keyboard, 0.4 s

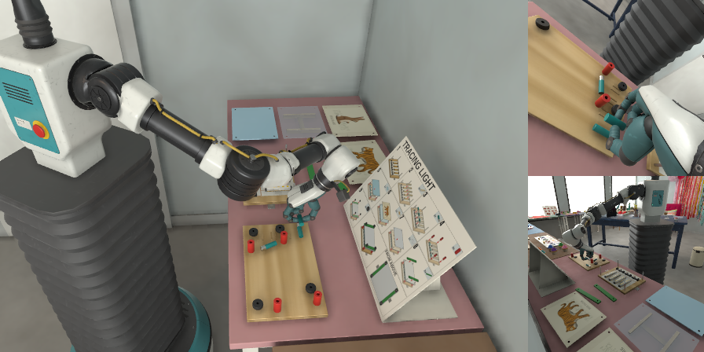R 108 845 849, -1 100 0, -100 -1 -8, 3, tips 18 34 106, 19 58 107, 6 45 63, -10 42 56, -22 41 51. Base. Camera 906, 0 62 78, 100 -1 0

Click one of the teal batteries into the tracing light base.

> a14 r3 w42 e16 x3
